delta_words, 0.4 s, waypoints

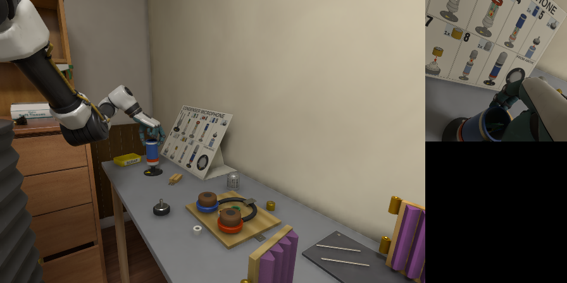R -255 265 949, 0 100 0, 99 0 17, 42, tips 14 17 124, 24 75 125, 7 74 125, -10 41 57, -22 41 52. Base. Camera 402, 0 26 97, 100 -2 0

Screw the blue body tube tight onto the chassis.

R left 1 up 1 away 1 cw 36 close 15t502517497i499491498m500491497r500501499l500501499 B500500500
